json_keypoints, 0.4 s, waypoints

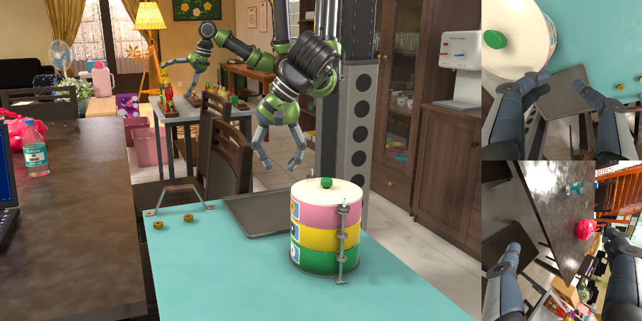R 475 -304 1087, 79 -17 -59, 58 -12 80, 126, tips 0 -75 146, 12 74 147, -12 74 147. L 382 597 1002, -3 2 -100, 90 -43 -4, 33, tips 0 25 146, 12 -24 147, -12 -24 146. Base. Camera 696 1388 1288, -26 -91 -31, -96 28 -3
{"right": {"points": [380.9, -283.8, 1157.9, 432.9, -295.2, 1027.9, 517.8, -313.2, 1145.4], "thumb": [0.0, -74.9, 145.6], "index": [11.5, 73.7, 146.7], "middle": [-11.5, 73.7, 146.7]}, "left": {"points": [385.1, 593.9, 1121.7, 405.5, 585.6, 1000.8, 358.0, 608.1, 1002.7], "thumb": [0.0, 25.3, 145.9], "index": [11.5, -24.3, 146.8], "middle": [-11.5, -24.5, 146.5]}, "base": [0.0, 0.0, 0.000]}

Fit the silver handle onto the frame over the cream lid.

{"right": {"points": [380.6, -283.9, 1157.9, 432.8, -295.2, 1027.9, 517.5, -313.2, 1145.5], "index": [11.5, 73.6, 146.8], "middle": [-11.5, 73.6, 146.8]}, "left": {"points": [468.4, 477.7, 1090.0, 481.7, 457.7, 969.6, 453.5, 501.6, 970.5], "thumb": [0.0, 25.2, 146.0], "index": [11.5, -23.8, 146.7], "middle": [-11.5, -23.9, 146.4]}, "base": [0.1, 0.0, 0.000]}
